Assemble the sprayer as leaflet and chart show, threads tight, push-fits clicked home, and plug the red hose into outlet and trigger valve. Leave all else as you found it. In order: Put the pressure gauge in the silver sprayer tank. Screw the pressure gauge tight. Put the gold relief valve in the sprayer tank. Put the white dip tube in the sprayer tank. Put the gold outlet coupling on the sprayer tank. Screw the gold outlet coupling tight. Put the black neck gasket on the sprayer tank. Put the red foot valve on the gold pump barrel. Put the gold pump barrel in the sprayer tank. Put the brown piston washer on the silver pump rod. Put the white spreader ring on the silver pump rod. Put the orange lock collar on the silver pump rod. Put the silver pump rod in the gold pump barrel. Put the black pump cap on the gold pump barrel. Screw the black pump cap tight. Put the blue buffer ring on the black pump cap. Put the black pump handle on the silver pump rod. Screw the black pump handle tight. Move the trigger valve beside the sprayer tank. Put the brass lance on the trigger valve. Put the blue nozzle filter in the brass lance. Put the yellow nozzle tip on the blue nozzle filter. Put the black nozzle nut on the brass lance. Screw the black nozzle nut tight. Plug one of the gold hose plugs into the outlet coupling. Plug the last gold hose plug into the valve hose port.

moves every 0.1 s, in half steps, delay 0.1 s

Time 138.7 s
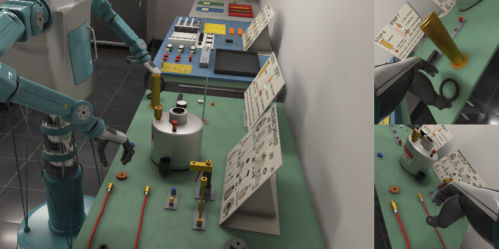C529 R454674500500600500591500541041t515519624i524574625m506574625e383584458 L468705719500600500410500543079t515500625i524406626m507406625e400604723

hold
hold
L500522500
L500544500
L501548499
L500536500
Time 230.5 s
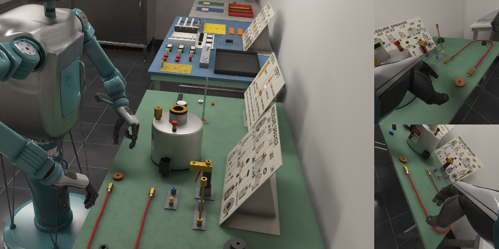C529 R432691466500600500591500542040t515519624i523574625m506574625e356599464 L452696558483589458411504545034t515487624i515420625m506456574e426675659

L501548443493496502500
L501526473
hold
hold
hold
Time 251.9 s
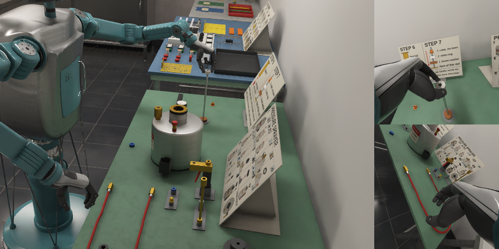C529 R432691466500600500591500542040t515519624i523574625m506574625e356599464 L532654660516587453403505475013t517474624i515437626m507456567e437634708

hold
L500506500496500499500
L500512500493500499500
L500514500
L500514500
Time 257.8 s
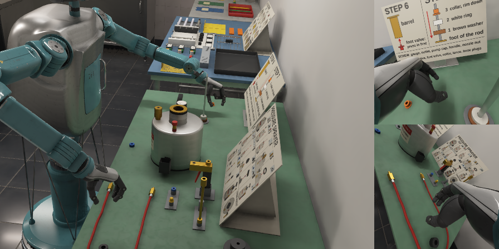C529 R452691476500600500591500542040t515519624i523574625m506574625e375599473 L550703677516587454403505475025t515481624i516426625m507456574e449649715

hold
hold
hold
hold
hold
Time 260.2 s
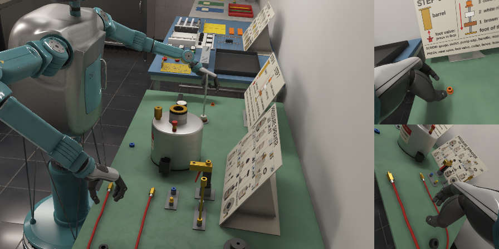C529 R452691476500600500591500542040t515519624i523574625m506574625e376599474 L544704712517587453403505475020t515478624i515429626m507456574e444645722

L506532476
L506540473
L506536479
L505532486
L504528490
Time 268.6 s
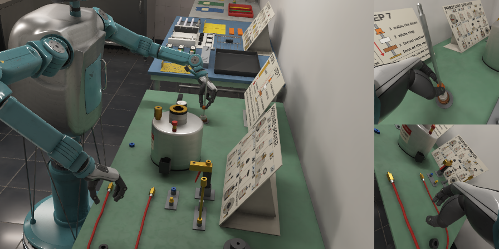C529 R452691476500600500591500542040t515519624i523574625m506574625e376599474 L533700659481587454410503543003t515468624i516443625m507456563e453648713

L500532500
L500522500
L500512500
hold
hold
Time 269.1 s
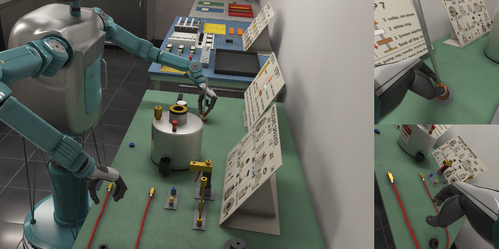C529 R452691476500600500591500542040t515519624i523574625m506574625e376599474 L533707659481587455410503543003t515468624i516443625m507456563e453652709

hold
L501504501499500499500t502487496i502512496m500499499
L500508503496500499500
L499510501
L500510500
hold
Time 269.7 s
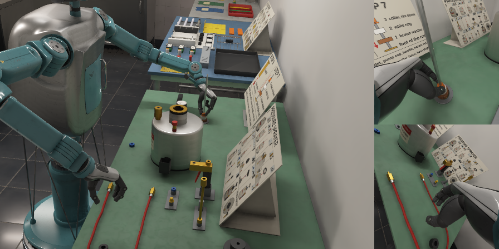C529 R452691476500600500591500542040t515519624i523574625m506574625e376599474 L533708659482587453410505543004t516468624i516443626m507455563e453653709

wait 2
L500502500
L500498500
L500498500
L500498500
hold
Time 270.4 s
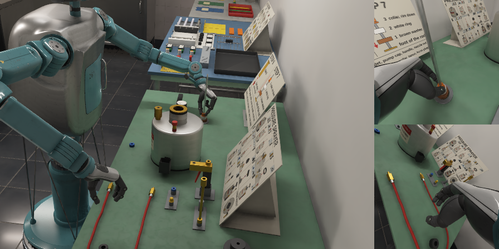C529 R452691476500600500591500542040t515519624i523574625m506574625e376599474 L533708659482587453410504543004t516468624i516443626m507455562e453653709

hold
L500500500
L500502500
hold
L500502500
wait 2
Lt500493498i501506498
Lt500501500i500501500
Li500499500
Lt500502500i500498500
Lt500502500i500498500
Lt500503500i500497500
Lt500507500i499490499m500501504
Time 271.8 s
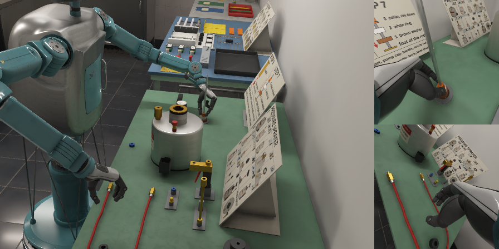C529 R452691476500600500591500542040t515519624i523574625m506574625e376599474 L533708660482587453410504543008t516471624i516441626m507455562e453653708

Lt499506500
Lt499503500i499493500m500501508
Lm499501507
L503492508m499500506
L511476524m500500503
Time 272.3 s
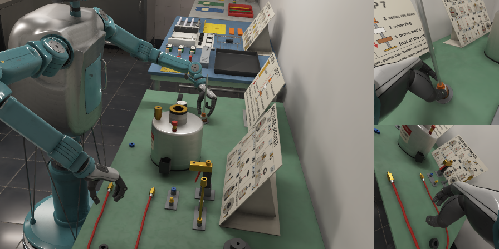C529 R452691476500600500591500542040t515519624i523574625m506574625e376599474 L533708660482587453410504543017t515476624i515431626m506457571e453653708

L515464536m500500502
L514460538
L511468529m500500501
hold
hold
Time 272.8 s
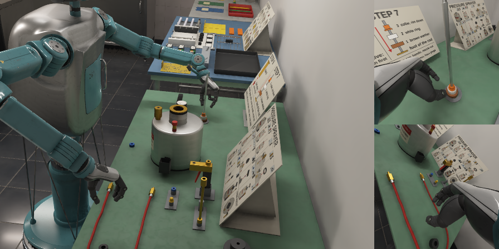C529 R452691476500600500591500542040t515519624i523574625m506574625e376599474 L536700668482587453410504543017t515476624i515430626m506457574e454649711

L500500500
hold
R500496500 L500496500
R500486500e496490499 L500484500499500499500e497492494
R500472500e493478499 L500470500e495482485
R499458499e493468499 L500458500e495472479
R499450501e490462499 L499450499e495468482
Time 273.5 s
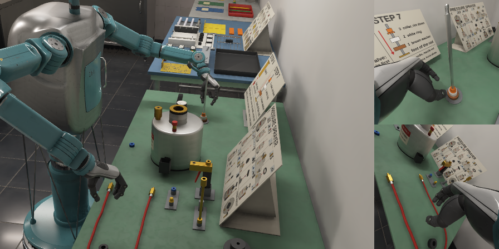C529 R452687476500600500591500542040t515519624i523574625m506574625e375597474 L536696668483586453410505543017t515476624i515431626m506457574e454646710

R500448500e489460500 L500448500501500499500e495466485
R500454500e493462499 L500454500e497464483
R500456500e496462499 L500456500e499460483
R500458500e496460499 L500458500e499458483
R500456500e496460499 L500458500e501458484
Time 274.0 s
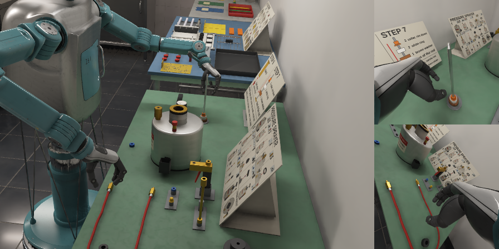C529 R451674476500600500591500542040t515519624i523574625m506574625e373587474 L536683668483587453410506543017t515476624i515431626m506457574e453637705

R500460500e499462499 L500460500e501458484
R500460500e499462499 L500460500e502458483
R501458499e499460499 L500460500e501458482
R500458500e499458499 L500460500e502456480
R501464501e501460499 L500464500501500501500e504456479
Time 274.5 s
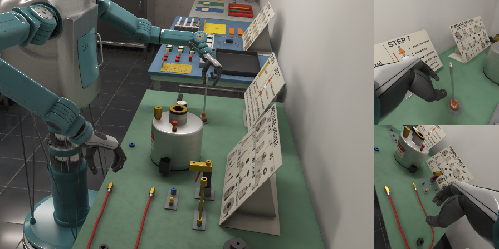C529 R452663476500600500591500542040t515519624i523574625m506574625e372576473 L536672668483587453410506543017t515476624i515431626m506457574e453625701

R501474501e506466497 L500474500e506460479
R500488500 Le504480484
hold
L500502500
L500498500500500500500
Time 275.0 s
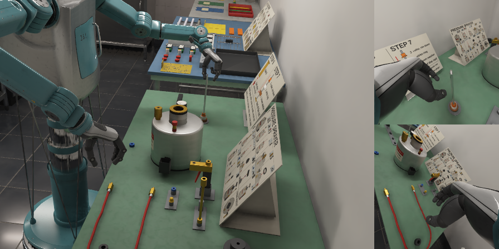C529 R452658476500600500591500542040t515519624i523574625m506574625e373570473 L536667668482587453410505543017t515476624i515431626m506457574e454618696

L500498500
hold
Lt500502501i500496501m500500503
Lt499512502i500485502m499499516
R500500500 Lt500525502i503475501m498482539
Lt500528499i506472498m498452546
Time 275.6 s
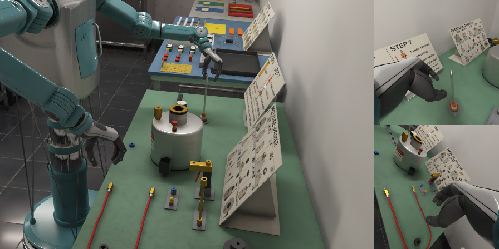C529 R452657476500600500591500542040t515519624i523574625m506574625e373570473 L536666668482587453410505543023t515479625i515425627m506457579e454618696

Lt500524496i505480497m500440532
Li506488497m502459512
Lt500507498m502478501
hold
hold
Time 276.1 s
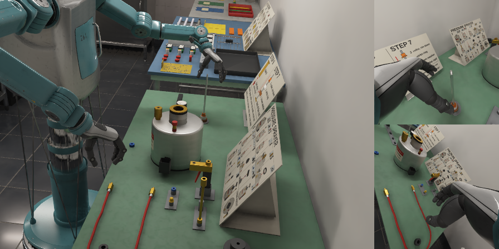C529 R452657476500600500591500542040t515519624i523574625m506574625e373570473 L536666668482587453410505543096t515511623i523395624m506399625e454618696

hold
Lm500499500
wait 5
L495474490515500495500t500494502i500505502m500502500
L491448478532500489500t500488502i500511502m500507500
L485432469539498485500t500485501i500515501m500512500
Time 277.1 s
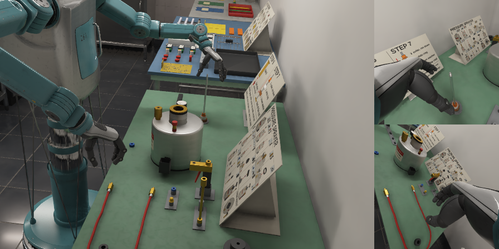C529 R452657476500600500591500542040t515519624i523574625m506574625e373570473 L536663667485591460410504543096t515510624i524396625m506395625e452619698

L482428464543498483500t500489500m500512500
L483432462543500483500t500492499i500508499m500512500
L486448468538500486500t500490500i500510500m500512500
L491470478527498489500t500487500i500512500m500512500
L495488490513500495500t500488500i500512500m500512500
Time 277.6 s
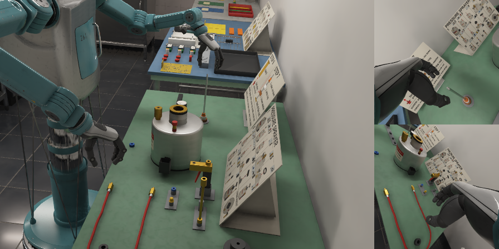C529 R452657476500600500591500542040t515519624i523574625m506574625e373570473 L532648659498600496410500543061t515491625i524416626m506414626e449618704

L500498497t500490500i500512500m500512500
L500500500500500500500t500491500i500505500m500512500
Lt500493500i500506500m500506500
Lt500497500m500505500
Li500502500
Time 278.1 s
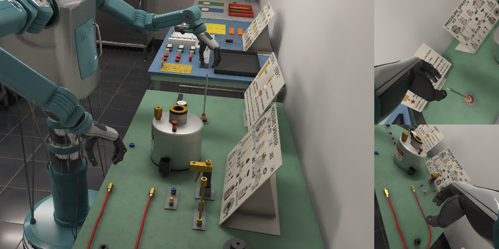C529 R452657476500600500591500542040t515519624i523574625m506574625e373570473 L532647659500600500409500542032t515477625i524429626m506430626e450617704

Lt501492498i499505499m500506498
Lt500498500i500501500m500500499
Lm500499500
hold
hold
hold
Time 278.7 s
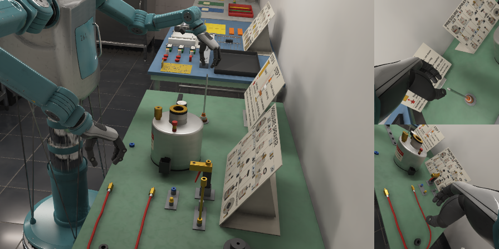C529 R452657476500600500591500542040t515519624i523574625m506574625e373570473 L532647659500600500409500542027t515474625i524432626m506432625e450617704

hold
L500526500
L500550497
L500554497
L500544500
L500538500
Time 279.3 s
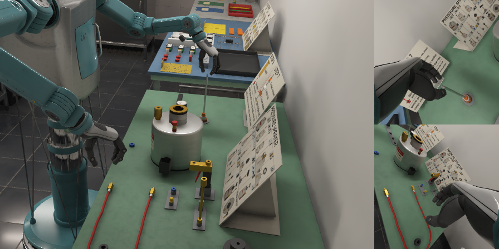C529 R452657476500600500591500542040t515519624i523574625m506574625e373570473 L532656659500600500409500542027t515474625i524432626m506432625e448620703

L500536500
L500522500
hold
L500500500
hold
Lt500497500i500503500m500502500
Lt500494500i500506500m500505500
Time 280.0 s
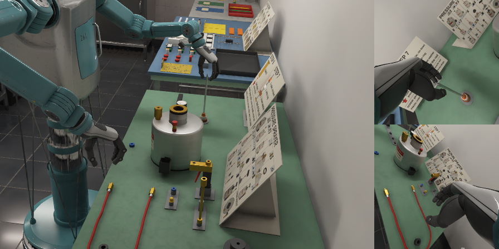C529 R452657476500600500591500542040t515519624i523574625m506574625e373570473 L532662659500600500409500542027t515474625i524432626m506432625e447622702

hold
Lt500495500i500506500m500505500
Lt500495500i500506500m500505500
Lt500495500i500506500m500505500
Lt500495500i500506500m500505500
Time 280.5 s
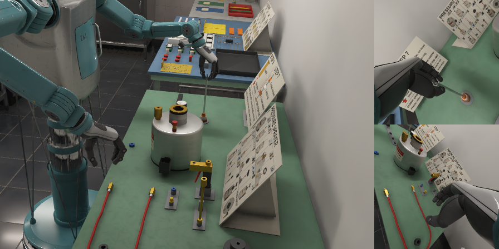C529 R452657476500600500591500542040t515519624i523574625m506574625e373570473 L532662659500600500409500542011t516466625i524441626m506439625e447622702

Lt500495500i500506500m500505500
Lt500495500i500506500m500505500
Lt500495500m500505500
Lt500499500m500505500
Lt500495498i499504498m500501499
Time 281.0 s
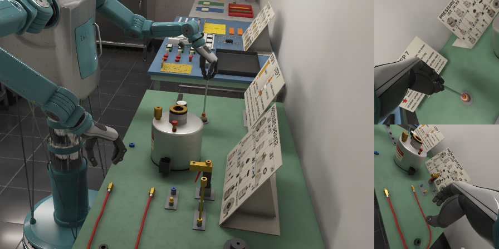C529 R452657476500600500591500542040t515519624i523574625m506574625e373570473 L532662659500600500409500542000t516461625i524448626m506446626e447622702

Lt500493497i499504498m500501498
Lt500491497i499504498m500502498
Lt500493498i499504499
hold
hold
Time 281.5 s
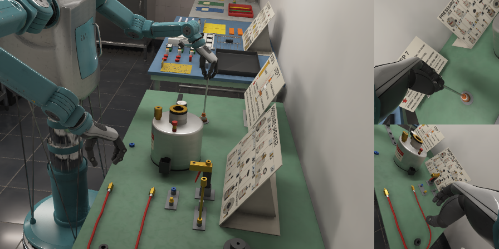C529 R452657476500600500591500542040t515519624i523574625m506574625e373570473 L532662659500600500409500542000t516458624i524451625m506445625e447622702

L500486500
L500474500
L500478500
L500490500
hold
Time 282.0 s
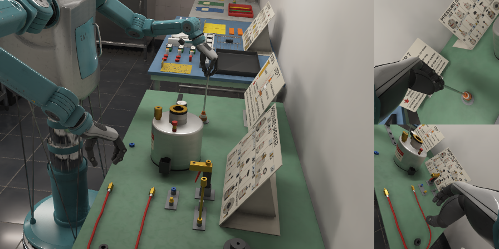C529 R452657476500600500591500542040t515519624i523574625m506574625e373570473 L532658659500600500409500542000t516458624i524452625m506445626e447621702

hold
L500496500
L500490500
L500478500
L500466500
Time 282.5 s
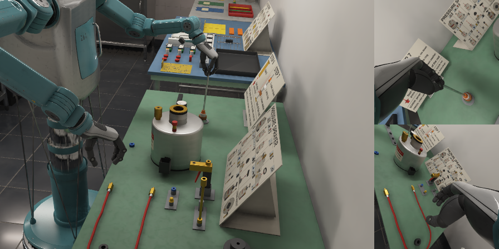C529 R452657476500600500591500542040t515519624i523574625m506574625e373570473 L532657659500600500409500542000t515458624i524452625m506445626e448621702

L500450500
L500434500
L500418500
L499406499
L499400499
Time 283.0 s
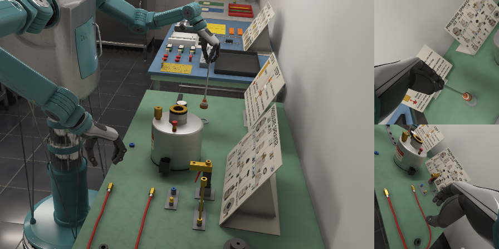C529 R452657476500600500591500542040t515519624i523574625m506574625e373570473 L532640659500600500409500542000t515458624i524452625m506445626e451616704

L498398496
L497404489
L494412480
L488424469
L483436457
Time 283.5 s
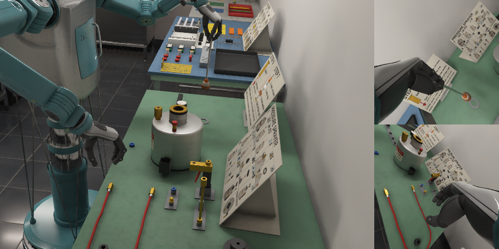C529 R452657476500600500591500542040t515519624i523574625m506574625e373570473 L531615656500600500409500542000t515458624i524452625m506445626e459606702

L477452443
L471464429
L466476416500502500500
L465484409
L463492405
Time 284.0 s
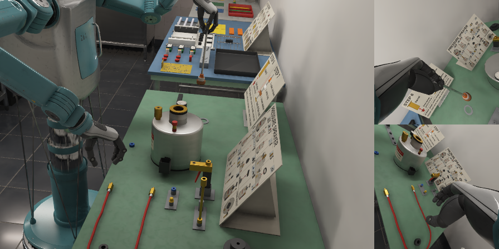C529 R452657476500600500591500542040t515519624i523574625m506574625e373570473 L524605637500600500410500543000t515458624i524452625m506445626e465601693

L462492404
L460492402
L460494402
L462494401e515478440
L462494404e516460454
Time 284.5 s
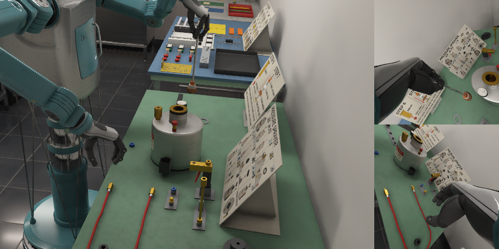C529 R452657476500600500591500542040t515519624i523574625m506574625e373570473 L514603611500600500410500543000t515458624i524452625m506445626e470600676

L465496409e516448463
L466500416e513444468
L471502429e510448471
L476502441e506456473
L483502457e502476477
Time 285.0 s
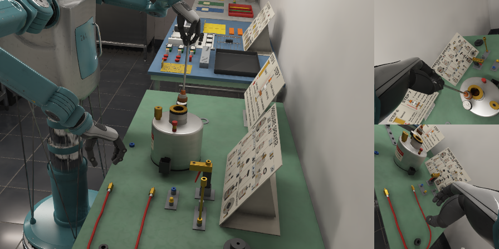C529 R452657476500600500591500542040t515519624i523574625m506574625e373570473 L505603589500600500410500543000t515458624i524452625m506445626e474587666

L488502469e499492480
L492504482e500498486
L495502490
hold
hold
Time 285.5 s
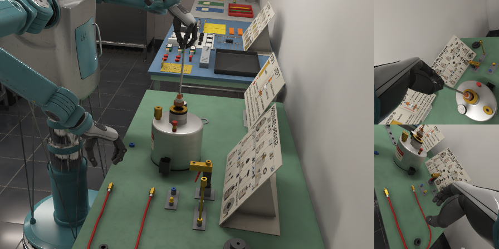C529 R452657476500600500591500542040t515519624i523574625m506574625e373570473 L503604583500600500410500543000t515458624i524452625m506445626e474584661

hold
hold
L500500500
L500502500
L500504497
